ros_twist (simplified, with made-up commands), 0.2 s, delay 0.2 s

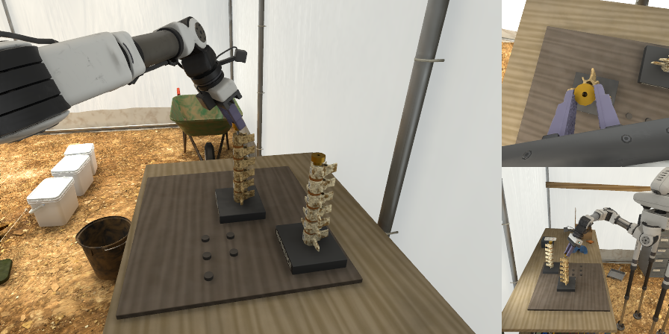R 791 -201 260, 50 -10 -86, -18 -98 0, 25. Base. Camera 293 -732 502, 64 62 -45, 70 -72 0

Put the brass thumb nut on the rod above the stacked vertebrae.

twist: {linear: {x: 0.000, y: 0.000, z: -0.011}, angular: {x: 0.00, y: 0.00, z: 0.00}}
gripper: {position: 0.040}
cmd_vel: {linear: {x: 0.000, y: 0.000}, angular: {z: 0.00}}
